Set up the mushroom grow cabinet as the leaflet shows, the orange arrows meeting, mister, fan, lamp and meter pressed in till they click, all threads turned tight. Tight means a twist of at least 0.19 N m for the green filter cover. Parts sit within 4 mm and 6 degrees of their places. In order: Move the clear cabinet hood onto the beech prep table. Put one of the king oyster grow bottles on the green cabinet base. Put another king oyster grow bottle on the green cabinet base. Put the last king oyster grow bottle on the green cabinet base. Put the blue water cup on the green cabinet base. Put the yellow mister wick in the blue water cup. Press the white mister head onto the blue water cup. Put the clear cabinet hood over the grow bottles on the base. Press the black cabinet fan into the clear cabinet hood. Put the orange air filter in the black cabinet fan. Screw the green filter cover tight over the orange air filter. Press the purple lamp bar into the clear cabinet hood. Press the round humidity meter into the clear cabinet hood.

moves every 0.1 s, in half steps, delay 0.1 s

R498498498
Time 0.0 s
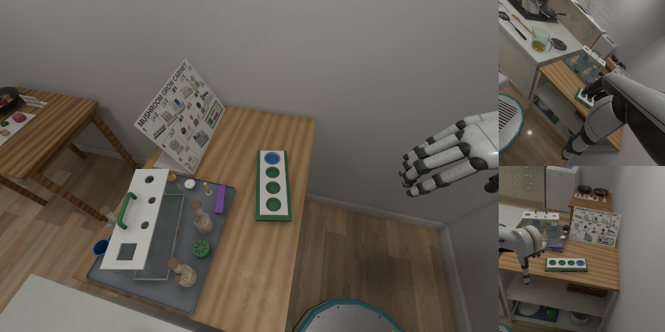C555 R601607307500600500400500500136t521485675i530648677m506649678r482650673l460647646e604555214

R498494498
R500482498e500482500
R500464498e500464500
R498450498e500456500
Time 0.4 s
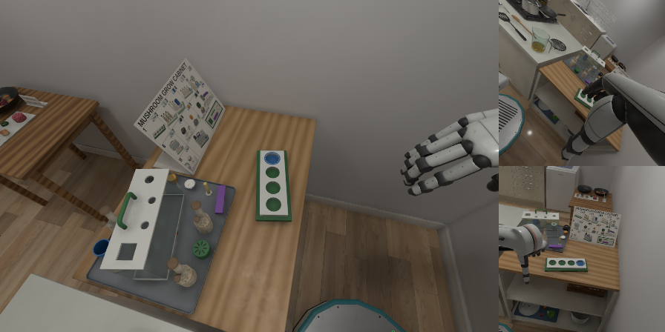C555 R602604307500600500400500500136t521485675i530648677m506649678r482650673l460647646e604554214

R498446498e500458500
R498454498e500460500
R500458498e500458500
R500460498e500458500
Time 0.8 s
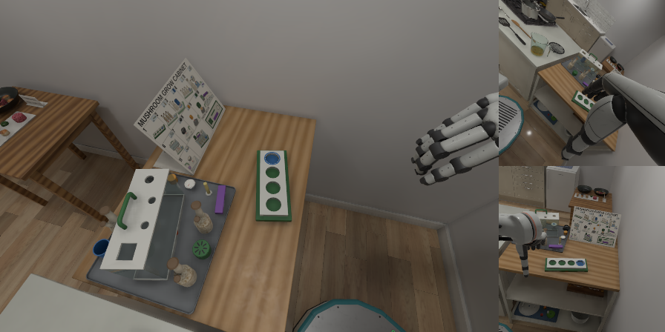C555 R601592307500600500400500500136t521485675i530648677m506649678r482650673l460647646e604542215

R497466496e500458498
R497482496e500470498
hold
hold
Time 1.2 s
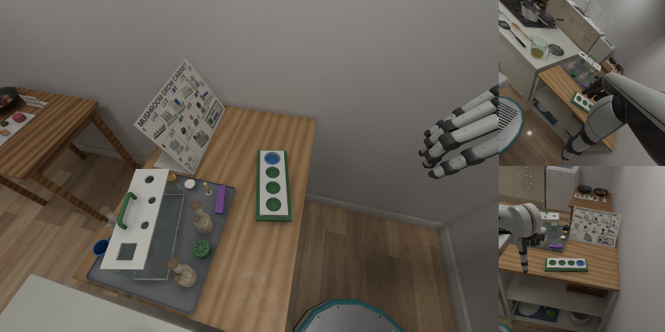C555 R601588307500600500400500500136t521485675i530648677m506649678r482650673l460647646e604536214

hold
hold
hold
B501496496
B504487486
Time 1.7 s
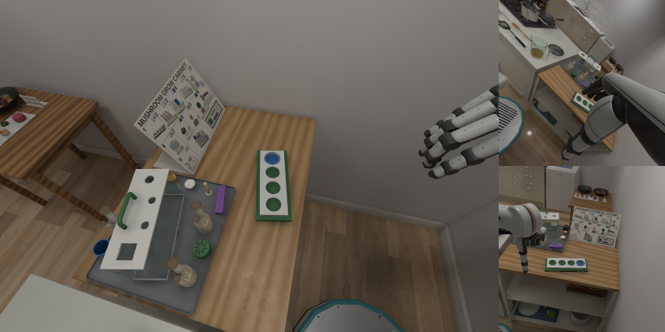C555 R601588307500600500400500500136t521485675i530648677m506649678r482650673l460647646e604536214

B507476473
B509465461
B511455450
B513448441
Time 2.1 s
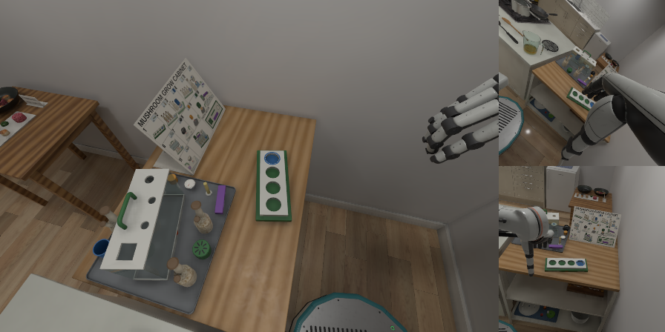C555 R608588317500600501400500508136t521484675i530648677m506649678r482650673l460647646e603536224

B514443435
B515437429
B515435428
B515436428
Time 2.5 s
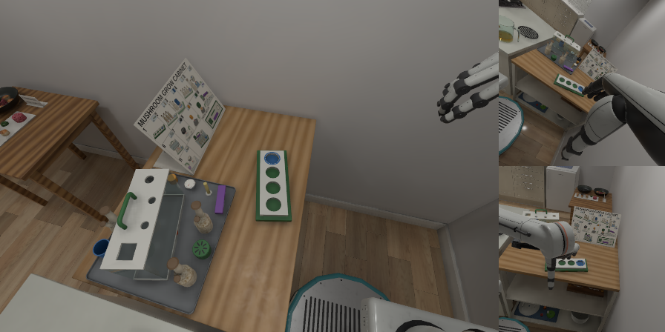C555 R629588343500600501404500529136t521484675i530648677m506649678r482650673l460647646e606536258

B515440432
B514446438
B512453446
B509462457
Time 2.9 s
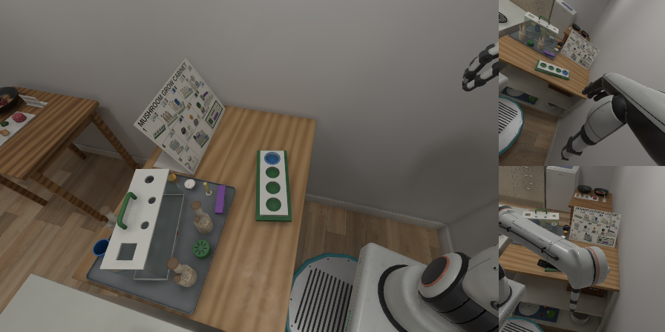C555 R651588361500600500411500546136t521484675i530648677m506649678r482650673l460647646e611536277

B507471468
B505483481
hold
hold
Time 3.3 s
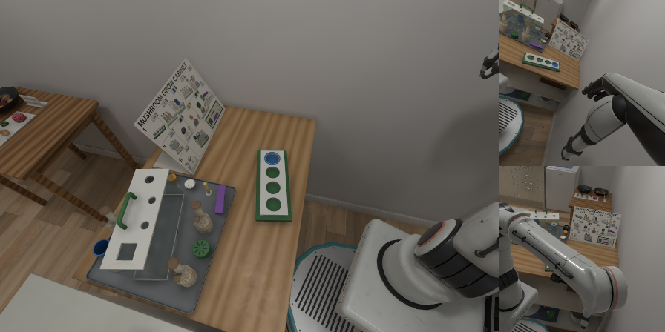C555 R665588370499600500416499555136t521484675i530648677m506649678r482650673l460647646e617536290

hold
hold
hold
hold
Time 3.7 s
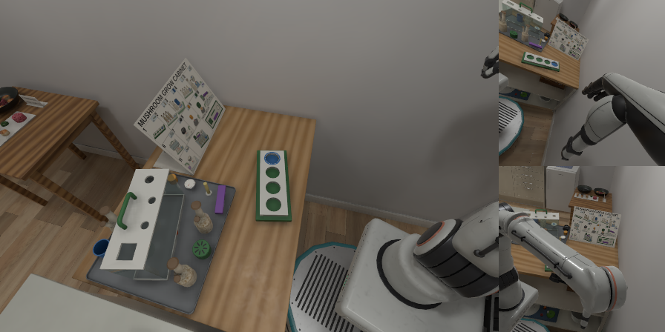C555 R665588369500600500416500555136t521484675i530648677m506649678r482650673l460647646e617536290

hold
R476504502494498499500
R450510504486498498500
R420516506477494495500
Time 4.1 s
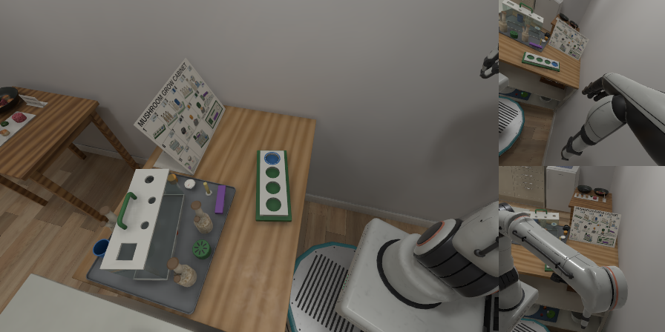C555 R664588369500600499416500554136t521484675i530648677m506649678r482650673l460647646e616536290

R402518505473492494500
R393518500472490492500
R390514495476488492500
R389512491480486491500
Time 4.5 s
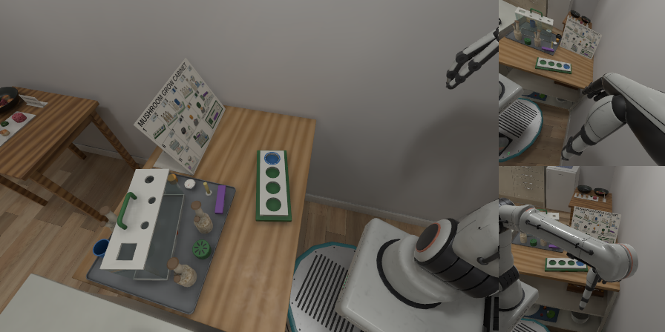C555 R642593369507597477413517546136t521484675i530648677m506649678r482650673l460647646e608535288

R391510487480484491500
R390510483482482491500
R392510480486480490500
R391508474488478490500
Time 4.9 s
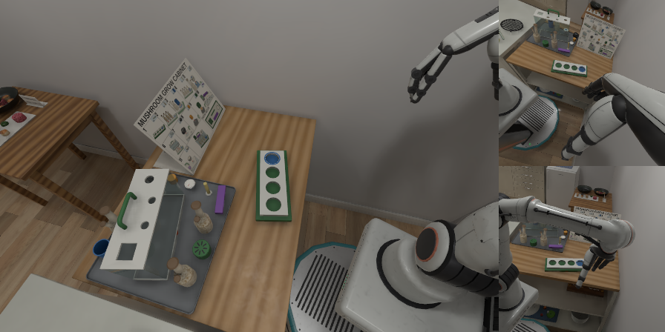C555 R622595366518592466411530533136t521484675i530648677m506649678r482650673l460647646e604534285

R390508471490476489500
R394508470493474491500
R394510468495472493500
R394512466497472492500
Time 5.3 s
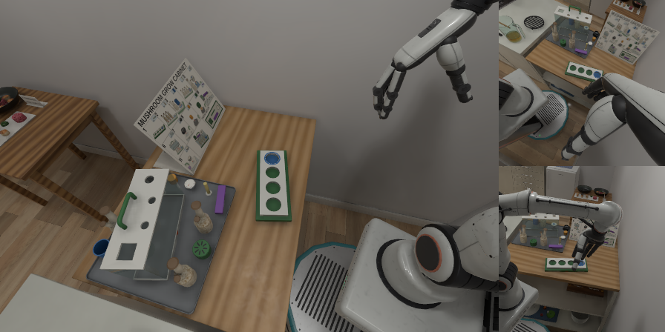C555 R599597359535587464410542513136t521484675i530648677m506649678r482650673l460647646e600534280

R394512466499472494500
R396512470501470496500
R394512472504470499500
R395516476506472501500
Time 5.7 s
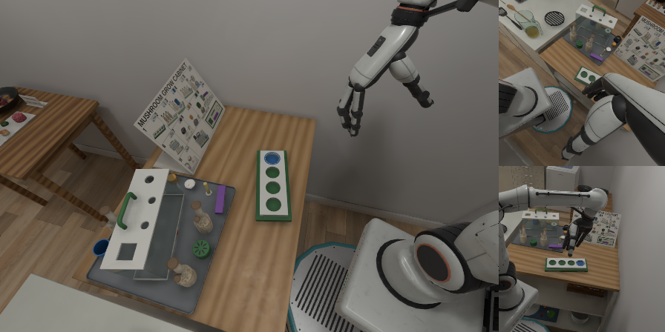C555 R577600353549583473413549492136t521484675i530648677m506649678r482650673l460647646e600534278

R397516478507476503500
R396518482509478505500
R397518486509480507500
R399518485509484509500
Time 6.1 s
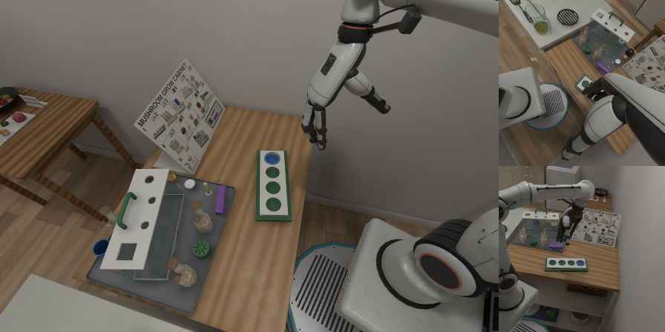C555 R554603349555583487417551478136t521484675i530648677m506649678r482650673l460647646e598534280

R399516489510486511500
R399516489510488513500
R397518490510490515500
R399518489508494515500
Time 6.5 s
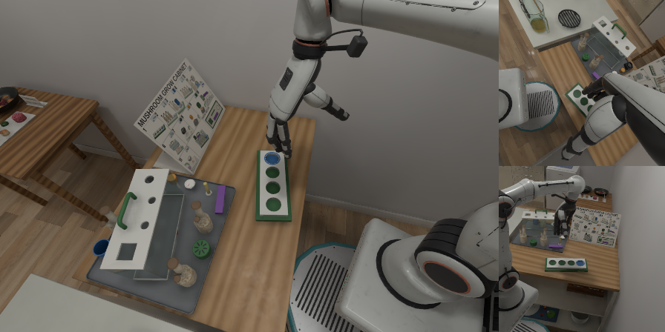C555 R532608346552585499418550472136t521484675i530648677m506649678r482650673l460647646e593534284

R401518489508496515500
R399516489509496517500
R401516487507498519500
R403516487505502519500
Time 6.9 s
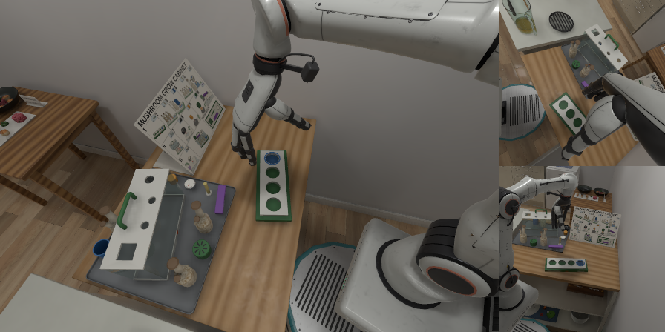C555 R509612344545589507415545472136t521484675i530649677m506649678r482650673l460647646e586536288

R403514487505502519500
R401512487505504519500
R401514485505506519500
R402514483503506522500
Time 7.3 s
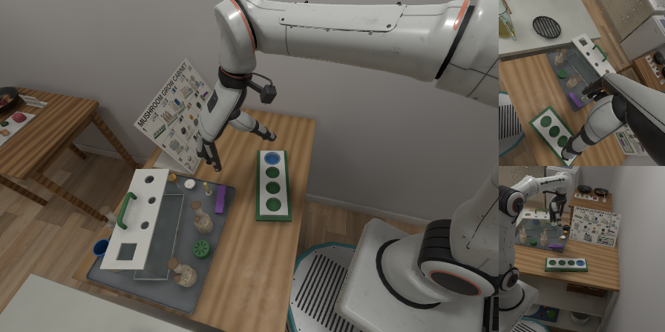C555 R487615341535593509410536475136t521484675i530649677m506649678r482650673l460647646e579538291

R404512485501506522500
R403510485501508522500
R402510483499510522500
R402510481500510524500
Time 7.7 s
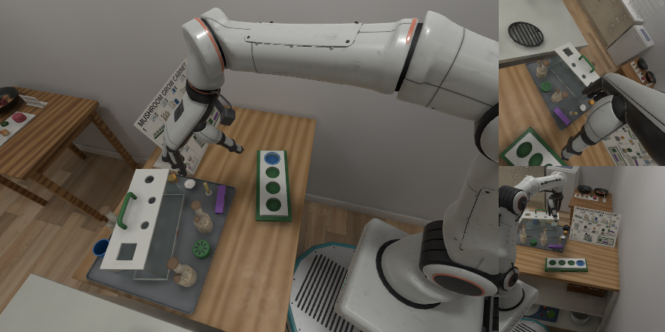C555 R465619336524597509405525480136t521484675i530649677m506649678r482650673l460647646e570540293

R402508481498512525500
R404508483495514523500
R402506483496514525500
R404506483496514525500
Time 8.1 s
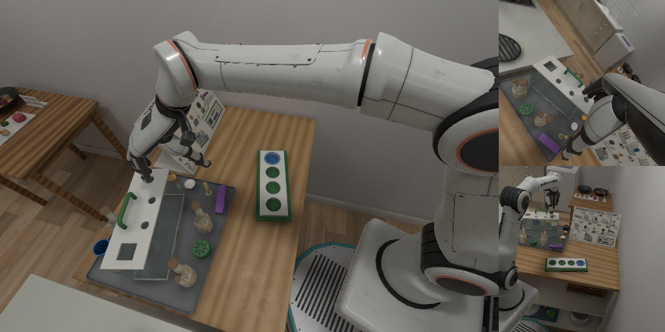C555 R442621331511599505401511488136t521484675i530649677m506649678r482650673l460647646e562544294

R408504482494514525500
R425502485494514523500
R448500492497510517500
R473498498498506512500
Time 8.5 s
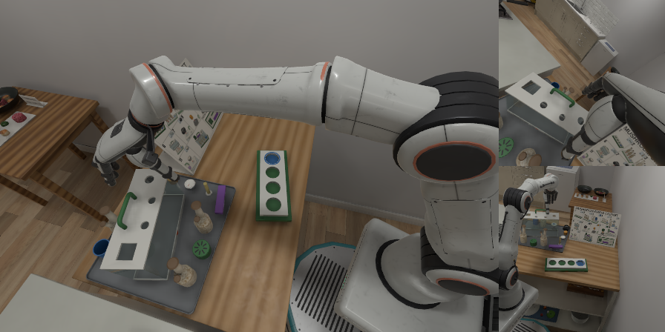C555 R422623326496600501400496498136t521484675i530649677m506649678r482650673l460647646e554549295

hold
hold
hold
hold
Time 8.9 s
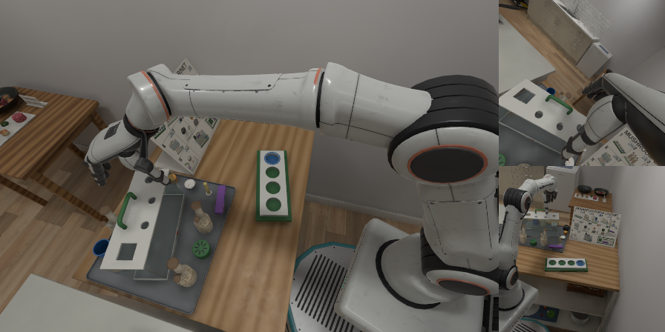C555 R418623326492600500400492501136t521484675i530649677m506649678r482650673l460647646e553550294

hold
R504496501
R505496503
hold
R504498501
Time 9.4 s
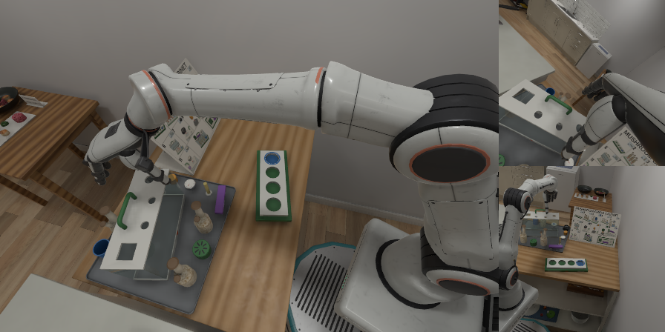C555 R418623326491600500400491501136t521484675i530649677m506649678r482650673l460647646e553549295

hold
hold
R498520486
R493546471
R489572453
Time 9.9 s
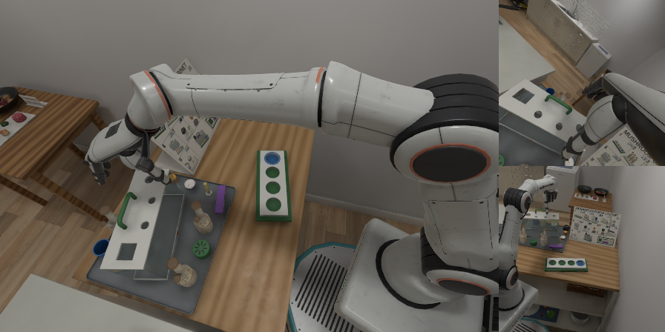C555 R418624326491600500400491501136t521484675i530649677m506649678r482650673l460647646e553549294

R486580448
R488582451500500500500
R493576467
R497560482
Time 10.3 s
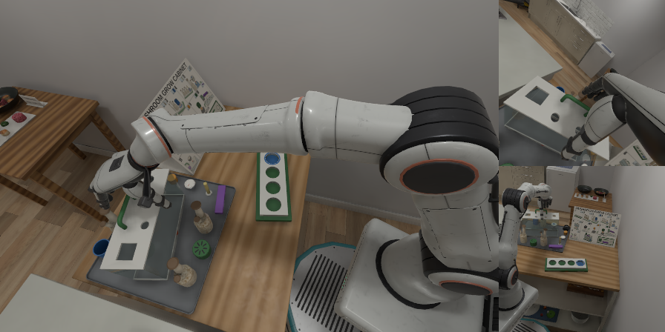C555 R415643314492600500400492501136t521484675i530649677m506649678r482650673l460647646e548552291

R501542496
R504520499
hold
hold
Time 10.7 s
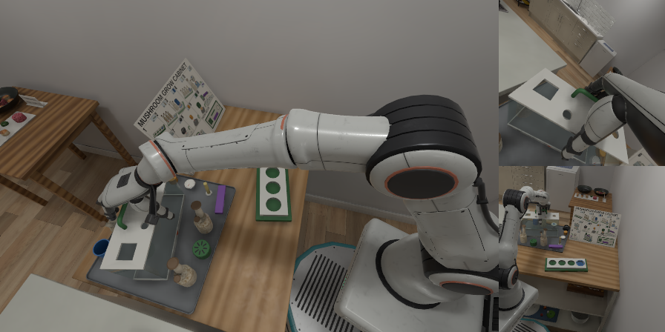C555 R414651313492600500400492501136t521484675i530649677m506649678r482650673l460647646e546554292

hold
Rt500502501i500498501m500497500r500497500l500498501
Rt500505501i500495501m500495500r500495500l500497502
Rt500504501i500495501m500495500r500495500
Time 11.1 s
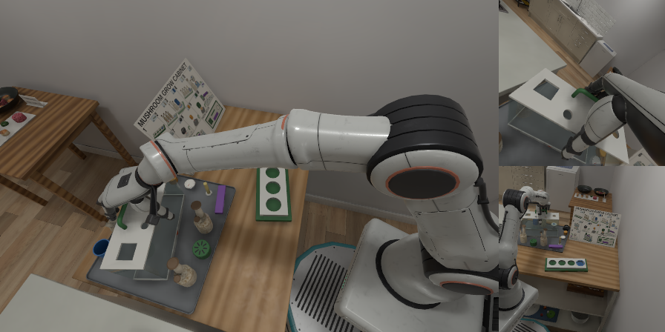C555 R414651313492600500400492501136t521486676i530647678m506648678r482648673l460646647e546553292

Rt500507501i500497500m500495500r500495500
Rt500507500i500506498m500495500r500495500l500499501
Rm500495500r500495500l500498501
Rt500504500m500495500r500495500l500497502
